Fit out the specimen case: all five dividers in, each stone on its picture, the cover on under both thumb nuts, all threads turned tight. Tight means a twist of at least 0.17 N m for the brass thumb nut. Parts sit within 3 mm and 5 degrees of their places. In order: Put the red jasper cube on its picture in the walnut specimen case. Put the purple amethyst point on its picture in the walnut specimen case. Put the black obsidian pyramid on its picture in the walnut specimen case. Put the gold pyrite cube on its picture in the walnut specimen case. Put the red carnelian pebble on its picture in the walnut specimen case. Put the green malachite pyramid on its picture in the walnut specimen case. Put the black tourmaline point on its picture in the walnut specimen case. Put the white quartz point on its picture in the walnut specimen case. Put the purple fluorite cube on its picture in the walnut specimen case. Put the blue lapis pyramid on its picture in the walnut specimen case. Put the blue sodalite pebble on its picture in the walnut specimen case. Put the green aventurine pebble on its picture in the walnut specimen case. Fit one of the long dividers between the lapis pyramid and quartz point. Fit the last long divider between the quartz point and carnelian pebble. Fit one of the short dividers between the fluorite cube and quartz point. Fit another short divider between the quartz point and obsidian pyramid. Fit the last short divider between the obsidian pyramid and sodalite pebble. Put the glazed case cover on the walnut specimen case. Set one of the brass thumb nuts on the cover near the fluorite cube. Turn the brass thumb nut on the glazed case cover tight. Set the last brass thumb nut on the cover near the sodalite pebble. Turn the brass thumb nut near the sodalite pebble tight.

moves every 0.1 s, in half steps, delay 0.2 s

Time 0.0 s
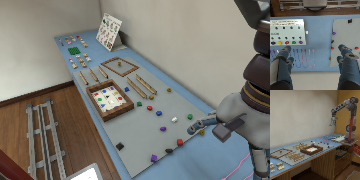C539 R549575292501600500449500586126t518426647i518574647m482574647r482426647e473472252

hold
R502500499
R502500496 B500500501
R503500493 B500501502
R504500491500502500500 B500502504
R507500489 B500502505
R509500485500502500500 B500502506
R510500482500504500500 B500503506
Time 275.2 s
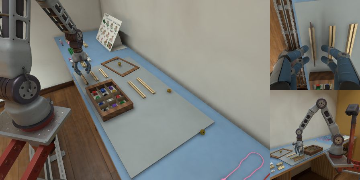C539 R406641477500600500585500553034t518475646i518525647m482525647r482475647e392502423

hold
hold
hold
hold
hold
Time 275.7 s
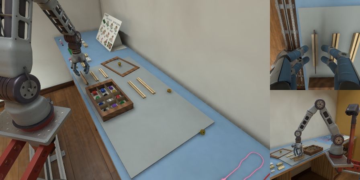C539 R405642478500600500584500554034t518475646i518525647m482525647r482475647e392502425

hold
R499510503t500503500i500496500m500496500r500504500
R498520504t500504500i500495500m500494500r500505500
R496524505t500504500i500495500r500505500
R497522502t500504501i500495500m500494500r500505500
R499516503t500504501i500495500m500494500r500505500
R500510500t500505500i500495500m500494500r500505500
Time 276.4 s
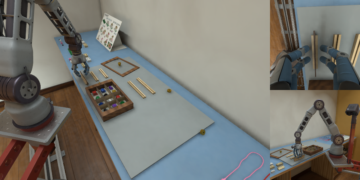C539 R405647479500600500584500554024t518479646i518520647m482519647r482480647e393505429

Rt500506500i500495500m500494500r500505500
Rt500506500i500495500m500494500r500505500
Rt500505500i500495500m500494500r500506500
Rt500506500i500495500m500494500r500506500
Rt500506500i500495500m500494500r500506500
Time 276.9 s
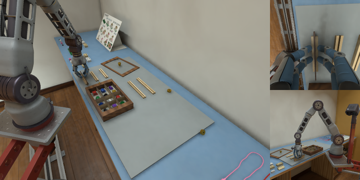C539 R405648479500600500584500554010t518487647i518513647m482511647r482487647e393505430

Rt500506500i500495500r500506500
Rt500501500i500495500m500499499r500501500
R500500500t500511494i500485493m500482491r500516492
R502488499t500521487i500471482m500468480r500530481
R503472498500502500500t500529481i500462472m500459470r500540471
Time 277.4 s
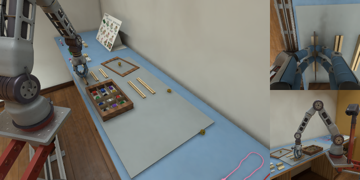C539 R405648479500600500584500554000t518492647i518508647m482508647r482492647e393505429

R507448496500510500500i500463473r500539472
R511432491498520501500t500527483r500538472
R522432482498530501500m500461471
R532444473498538501500
R551460456498550501500
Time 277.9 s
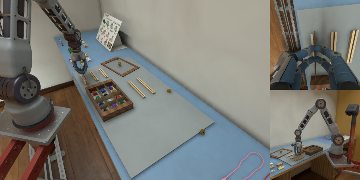C539 R407636477499600500590501544000t518494646i518507646m482506647r482493646e392499418

R565474442498560501500
R576488436498566501500
R578496432497570499500
R581500433497570499500
R580500431497570499500
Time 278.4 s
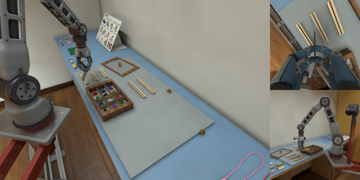C539 R425628462498600500599502486000t518494646i518507646m482506647r482493646e397495406

R581500433496570500500
R579500434494568499500
R577506435496562498500
R572510438496554498500
R556518451497540499500
